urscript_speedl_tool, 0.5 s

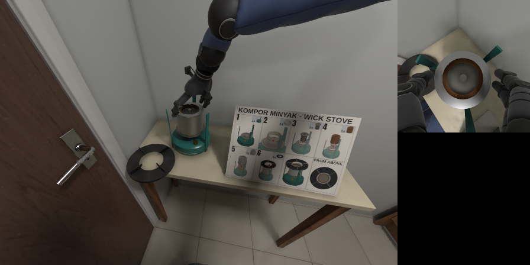R -39 317 545, -29 89 35, 78 1 62, 135, tips 0 -80 177, 15 78 178, -15 78 178. Base. Head 8 40. Camera 536, 0 65 76, 100 0 0

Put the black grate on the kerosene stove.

speedl(in_tool([0.028, -0.094, -0.108, 0.02, -0.14, -0.05]), a=5)
rq_move(69)
set_thumb([0.000, 0.024, 0.000])
set_index([0.000, -0.027, 0.000])
set_middle([0.000, -0.027, 0.000])
set_base([0.000, 0.000, 0.000])
set_head([0.00, 0.00])
